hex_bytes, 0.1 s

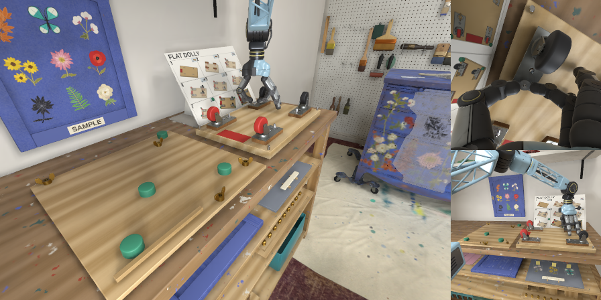R 120 268 910, 0 100 0, 96 0 -28, 16, tips 0 -22 158, 30 100 174, 0 17 160, -30 101 174. Base. Camera 321, -2 48 88, 100 4 0

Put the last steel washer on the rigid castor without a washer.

8047FD817800800800FD8800800800800800800800800800800800800800800800
